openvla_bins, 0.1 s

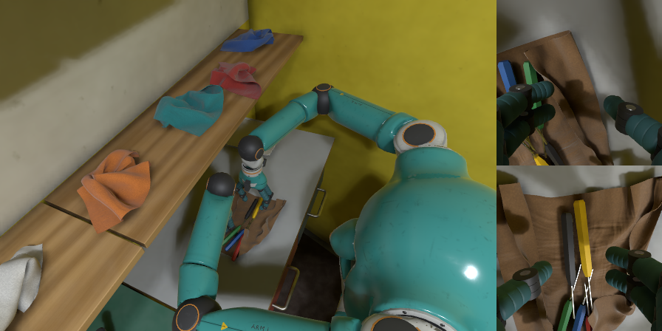R 19 117 979, 5 70 71, 91 27 -33, 48, tips 0 -33 146, 12 32 147, -12 32 147. L -98 173 919, -14 51 85, -66 -68 31, 44, tips 0 31 146, 12 -30 147, -12 -30 146. Base. Camera 1659, -7 -70 -71

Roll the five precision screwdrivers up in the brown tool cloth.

128 129 128 128 128 128 97 128 128 128 128 128 128 128 128 128 128 128 128 128 128 128 88 128 128 128 128 128 128 128 128 128 128 128 128
